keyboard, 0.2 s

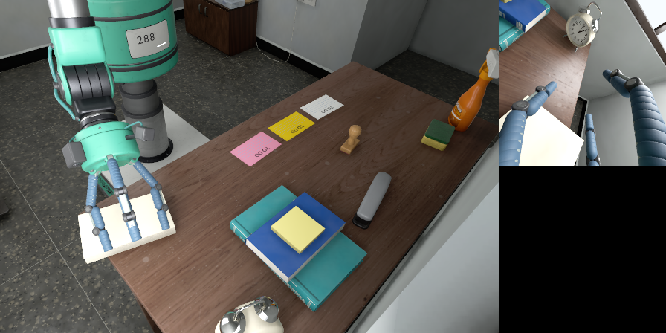R -174 506 318, 37 58 -73, 25 -82 -52, 106. Camera 606, 3 71 70, 100 -5 0

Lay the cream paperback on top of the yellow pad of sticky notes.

> a12 f3 s2 i1 e1 x3
